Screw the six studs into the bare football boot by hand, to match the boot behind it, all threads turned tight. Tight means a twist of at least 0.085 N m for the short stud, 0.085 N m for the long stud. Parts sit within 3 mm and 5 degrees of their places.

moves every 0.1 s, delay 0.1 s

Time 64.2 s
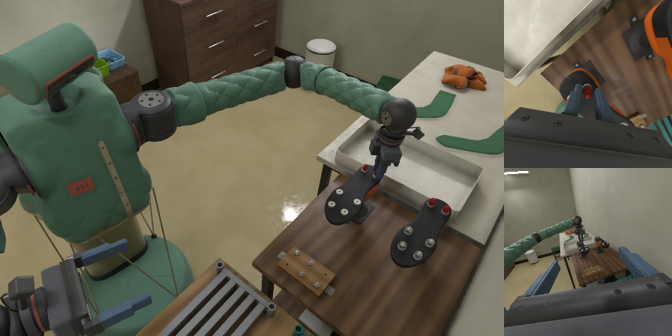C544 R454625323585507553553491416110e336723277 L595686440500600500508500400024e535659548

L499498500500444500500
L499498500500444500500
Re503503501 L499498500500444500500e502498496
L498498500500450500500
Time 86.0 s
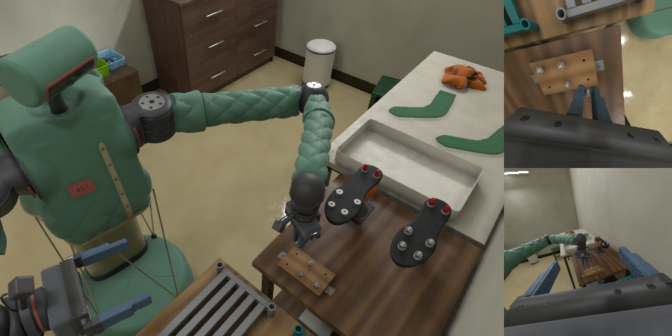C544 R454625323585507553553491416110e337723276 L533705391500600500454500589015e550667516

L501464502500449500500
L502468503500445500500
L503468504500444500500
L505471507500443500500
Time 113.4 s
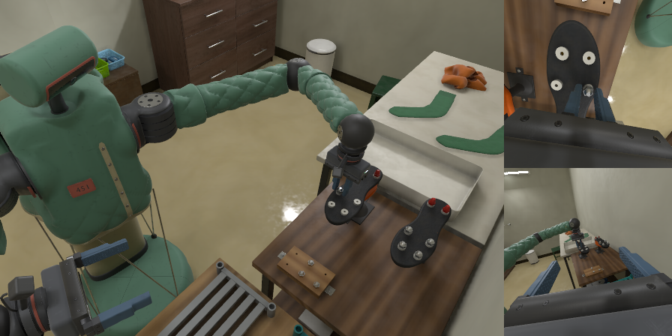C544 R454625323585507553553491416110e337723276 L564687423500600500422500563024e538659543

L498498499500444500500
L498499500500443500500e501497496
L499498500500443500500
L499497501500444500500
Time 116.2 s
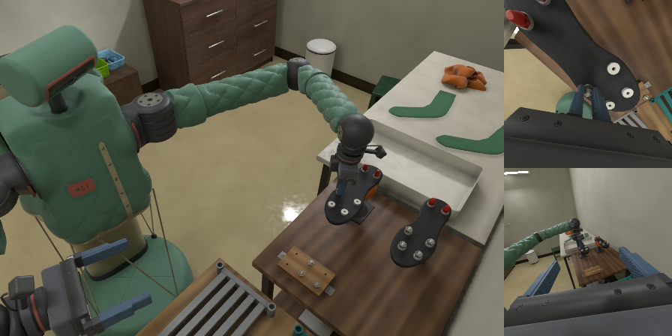C544 R454625323585507553553491416110e337723276 L564687423500600500477500403015e538659543

L499498500500556500500
L499498499500557500500
L499498499499557500500e501499497
L499498499499558500500
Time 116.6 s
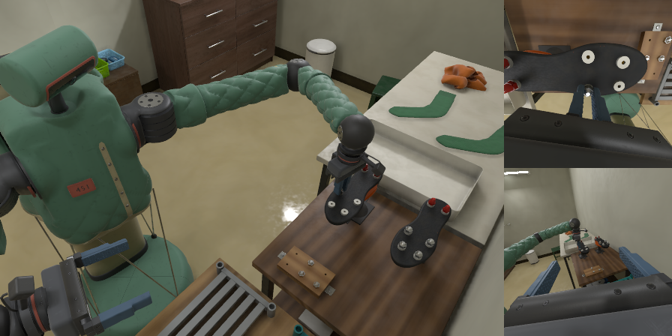C544 R454625323585507553553491416110e336723276 L564687423500600501413500450015e538660543

L499498500500557499500
L499498500500558499500
L499498499500556500500
L499498499500557500500e502499495
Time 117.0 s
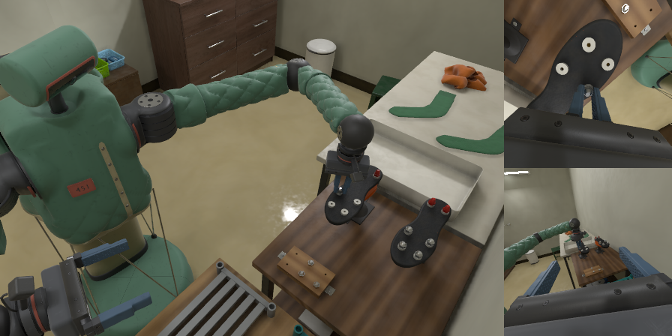C544 R454625323585507553553491416110e336723276 L564687423500600500402500520015e538660543

L499498499499556500500
L499498499499557500500
L499498500500555500500
L499498500500551500500
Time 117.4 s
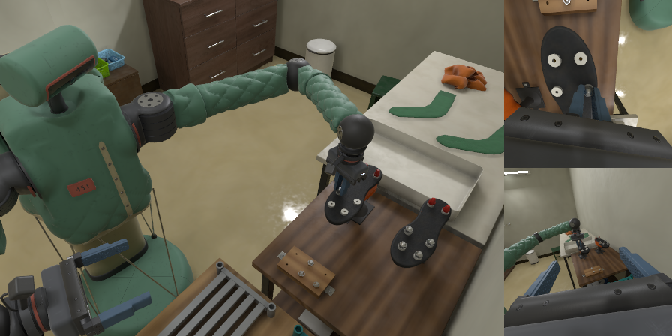C544 R454625323585507553553491416110e336723276 L564687423500600500455500589015e538659543

L499498499500543500500
L499498499500530499500
L499498499499519499500
L498498499499510500500
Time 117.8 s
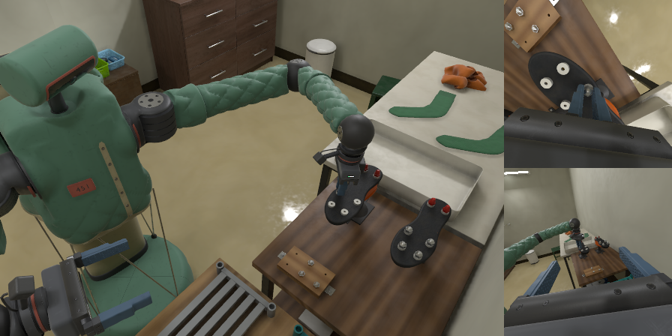C544 R454625323585507553553491416110e336723276 L564687423500600501504499600016e538660543

hold
hold
L498497500500501500511
L498495500
L498491500
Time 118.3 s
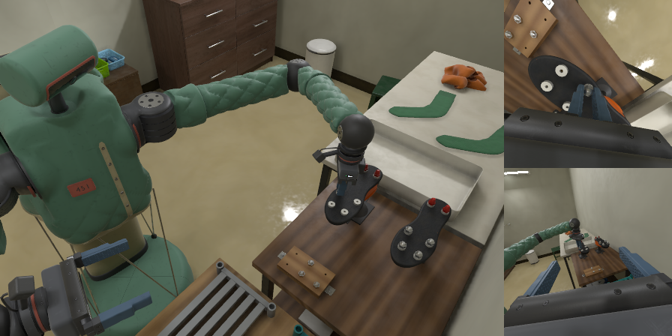C544 R454625323585507553553491416110e336723276 L564687423500600500513500599016e538660543

L498486499e503496493
Re505504502 L497479497500499500500e505494490
L494473492500496500500
L486474477500491500500
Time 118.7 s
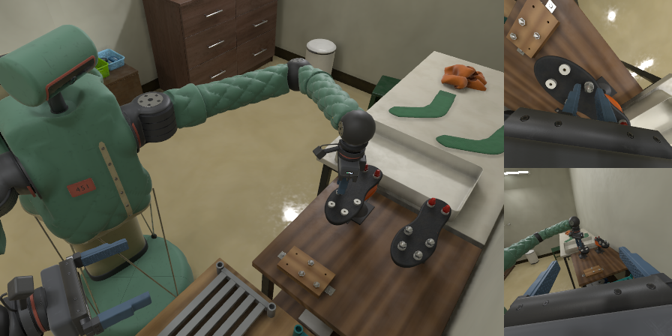C544 R454625323585507553553491416110e337723276 L564684422500600500513500599027e539658542

L478479462500485500500
L471487449500481500500
L468497445500479500500e520496445
L467510445500477500500e517496447
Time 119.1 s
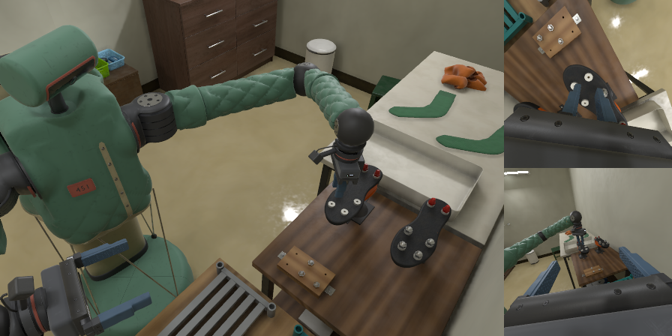C544 R454625322585507553553491416110e337723276 L556674408500600500494500600027e545657528

L469522450500477500500
L476538461500477500500
L483550473499478500500
L490560485499480500500
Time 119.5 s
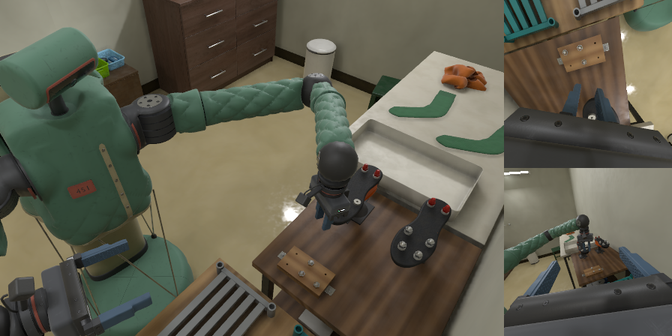C544 R454625322585507553553492416110e338723276 L546681389500600501466499594027e551657510

L495557494499484500500
L498549499500490500500
L499536500e500512497
L499522500e501506497
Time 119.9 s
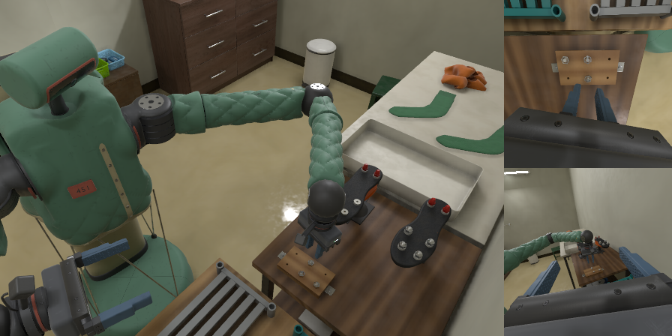C544 R454625323585507553553491416110e338723276 L542705383500600500442500582027e552665508

L498513500
L499507500
L500500499
L499500501
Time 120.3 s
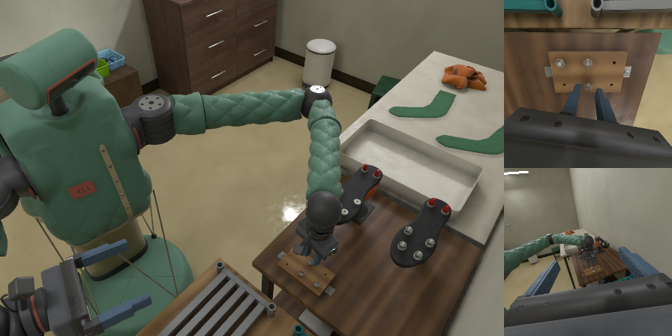C544 R454625322585507553553491416110e338723275 L542714383500600500441500581027e551667509

L498500501
hold
hold
hold
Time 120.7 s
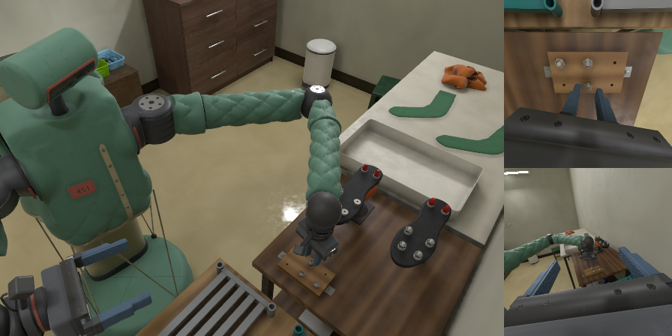C544 R454625323585507553553491416110e338723275 L542715383500600500441500581027e551667509

L499504500
L499510501
L499512501
L499510500
L499506500
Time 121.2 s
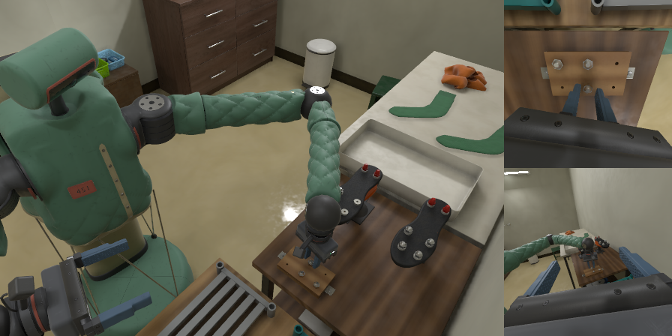C544 R454625323585507553553491416110e338723275 L543719383500600500441500581027e551668509

L499503500
hold
hold
L499498500500500500479
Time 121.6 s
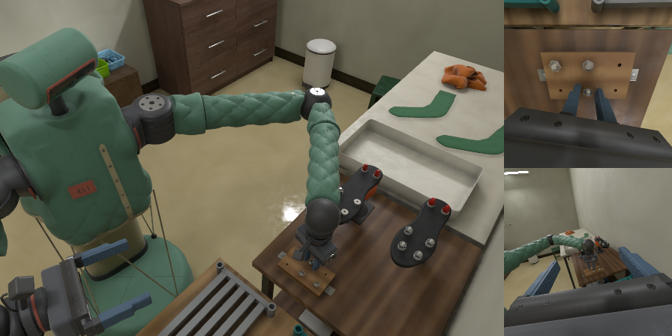C544 R454625323585507553553491416110e338723276 L543721383500600500441500581027e551669509

hold
hold
hold
hold
hold
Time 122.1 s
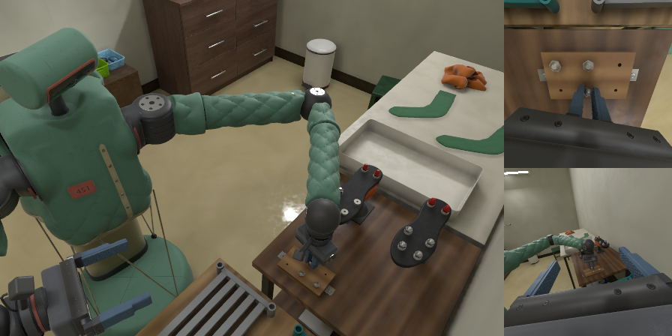C544 R454625323585507553553491416110e338723276 L543721383500600500441500581015e551669509

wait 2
L498492500
L498485500
L499473500
L499463500500497500500
L499454501500483499500
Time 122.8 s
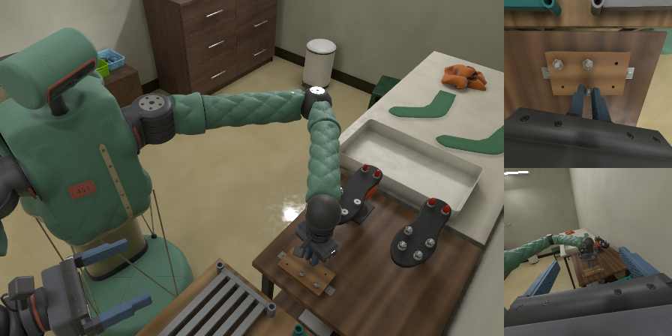C544 R454625323585507553553491416110e338723275 L543716383500600500441500581015e551667509

Re501503501 L499452501500467500500e502484492
L500457501500454500500e502486493
L501462502500447500500e501488493
L502467504500444500500e501490495
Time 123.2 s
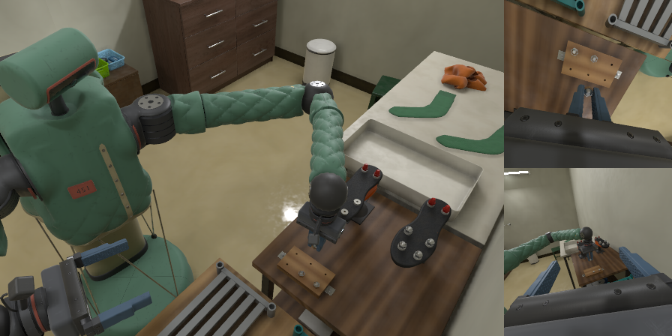C544 R454625323585507553553491416110e337723276 L543699383500600500418500558015e552661508

Re504505501 L505468506500442500500e500490497
L507468507500443500500e500489498
L510470510500442500500e499492503
L513472513500443500500e498490506
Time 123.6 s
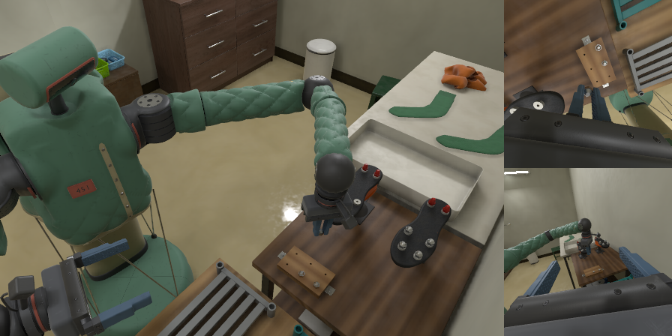C544 R454626323585507553553491416110e338724276 L545685386500600500404500472015e551657509

L516478517500443500500
L519482518500443500500
L520487520501444500500
L522492522501443500500
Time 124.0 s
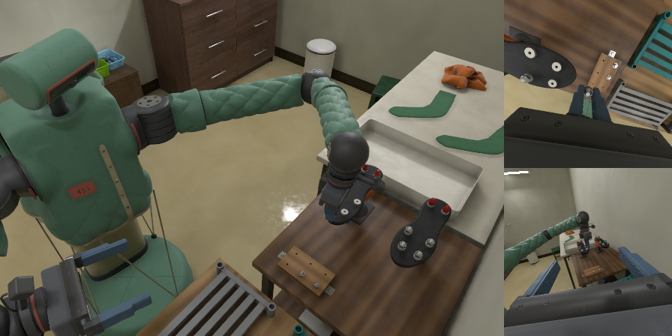C544 R454625323585507553553491416110e338724275 L552675392500600499456499410015e550653514

L523495522500443500500e496499513
L522497521500443500500e496499513
L522498522500444499500e496501512
L524501523500443499500e495502514
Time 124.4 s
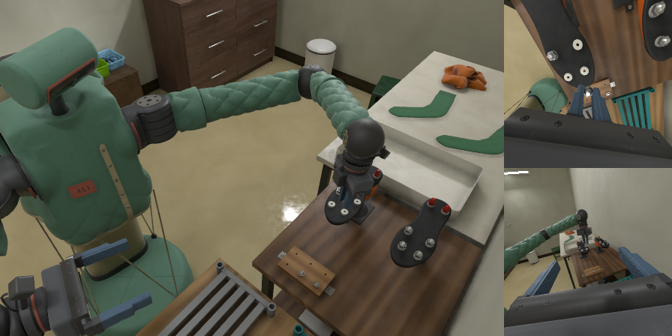C544 R454625323585507553553491416110e338723276 L562674401500600500535500406015e547653522

L524503522500446500500e495502514
L521505520500458500500
L518507517500472500500
L511509511500486500500
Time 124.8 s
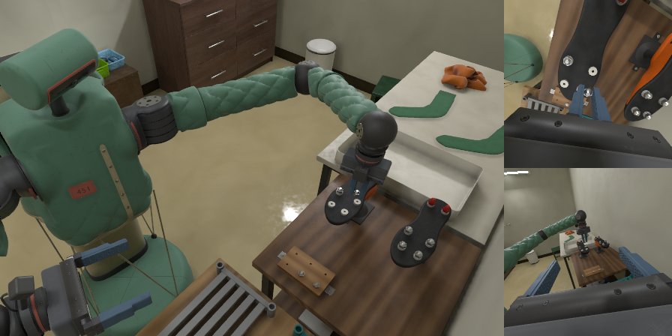C544 R454625323585507553553491416110e338724275 L572675410500600500589500455015e545654529

L504507505
L500504502500499499500
L499502501
hold
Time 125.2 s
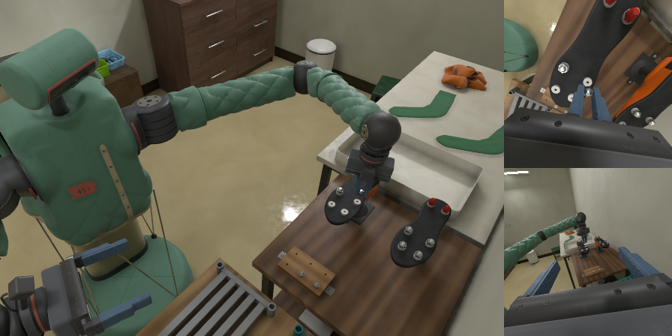C544 R454625323585507553553491416110e338724275 L575679413500600500594500466015e543655532

L498499500
L498499500
hold
hold
